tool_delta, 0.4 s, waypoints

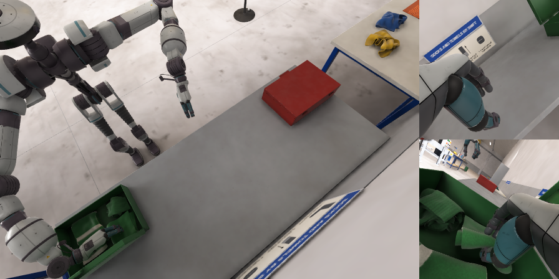R -573 1120 2, 37 89 26, 73 -46 52, 29, tips 21 33 153, 30 83 155, 6 83 154. L -194 964 637, 11 95 -28, -33 31 89, 48, tips 21 -24 154, 30 -92 155, 6 -93 155. Base. Camera 1988, -6 90 42, 100 7 0

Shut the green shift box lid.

R499501494505500500497t500502500i500499500m500499500 L500500500500500500501t500500500i500499500m500500500 B500500500
